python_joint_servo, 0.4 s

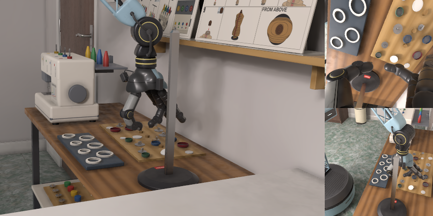R joints 9 55 2 80 -1 44 -33, 851 -103 97, 3 2 -100, 90 43 3, 27, tips 0 -26 158, 30 123 158, 0 24 160, -30 123 158. Torso joints 504. Camera 507 -1286 418, 31 93 -21, 95 -31 4
arm.servo_j([0.164, 0.955, 0.043, 1.395, -0.018, 0.767, -0.577])
arm.gripper.move(0.027)
arm.move_thumb(0.000, -0.026, 0.158)
arm.move_index(0.030, 0.123, 0.158)
arm.move_middle(0.000, 0.024, 0.160)
arm.move_ring(-0.030, 0.123, 0.158)
torso.move(0.504)

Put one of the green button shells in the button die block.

arm.servo_j([0.165, 0.977, 0.043, 1.389, -0.019, 0.752, -0.578])
arm.move_thumb(0.000, -0.026, 0.157)
arm.move_index(0.030, 0.126, 0.157)
arm.move_ring(-0.030, 0.126, 0.157)
